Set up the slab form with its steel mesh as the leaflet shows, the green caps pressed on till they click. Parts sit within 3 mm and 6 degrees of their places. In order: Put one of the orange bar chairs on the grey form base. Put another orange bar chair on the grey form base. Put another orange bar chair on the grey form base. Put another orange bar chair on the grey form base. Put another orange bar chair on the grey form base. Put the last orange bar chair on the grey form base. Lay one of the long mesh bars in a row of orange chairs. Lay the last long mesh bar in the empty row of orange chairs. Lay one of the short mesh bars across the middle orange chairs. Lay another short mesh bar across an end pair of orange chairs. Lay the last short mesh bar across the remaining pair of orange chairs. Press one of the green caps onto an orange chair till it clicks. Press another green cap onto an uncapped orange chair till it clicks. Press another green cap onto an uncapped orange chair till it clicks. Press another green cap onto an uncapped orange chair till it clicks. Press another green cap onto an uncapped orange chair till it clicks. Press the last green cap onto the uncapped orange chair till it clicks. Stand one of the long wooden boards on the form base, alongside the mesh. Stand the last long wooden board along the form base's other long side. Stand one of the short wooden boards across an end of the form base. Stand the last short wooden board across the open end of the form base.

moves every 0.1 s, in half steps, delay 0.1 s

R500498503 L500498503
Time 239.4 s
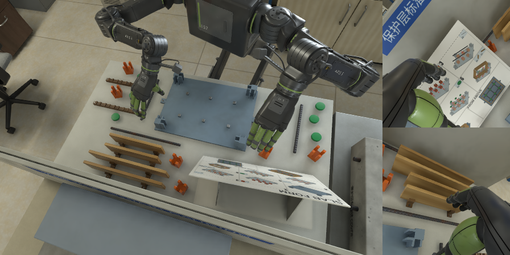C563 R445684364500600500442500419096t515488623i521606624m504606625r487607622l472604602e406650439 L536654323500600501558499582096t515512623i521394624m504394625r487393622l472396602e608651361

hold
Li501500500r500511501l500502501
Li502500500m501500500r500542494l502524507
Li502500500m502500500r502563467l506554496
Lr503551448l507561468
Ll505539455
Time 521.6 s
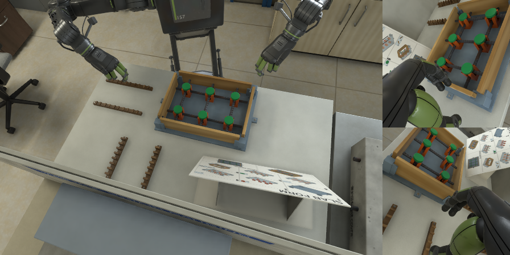C563 R406681399500600500591500459060t515509625i524584626m506584625r490540566l479539560e348655467 L555682400501600500581499559049t515485624i524421625m506422625r490460566l478460560e612661471

hold
hold
hold
hold
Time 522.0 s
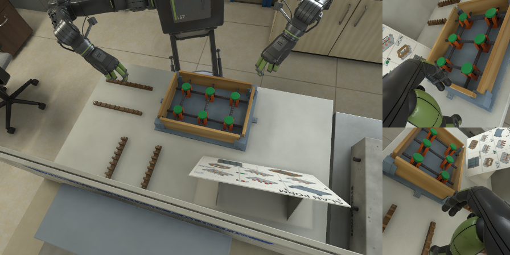C563 R407681398500600500591500459060t515509625i524584626m506584625r490540566l479539560e348655467 L555682400501600500581499559049t515485624i524421625m506422625r490460566l478460560e612661471

hold
hold
hold
hold
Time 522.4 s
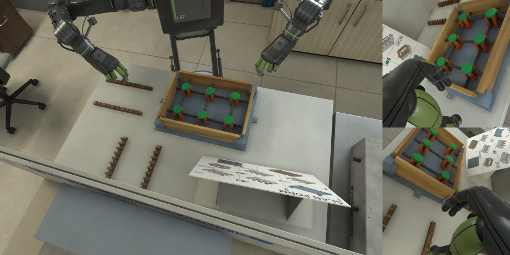C563 R407681398500600500591500459060t515509625i524584626m506584625r490540566l479539560e348655467 L555682400501600500581499559049t515485624i524421625m506422625r490460566l478460560e612661471

done
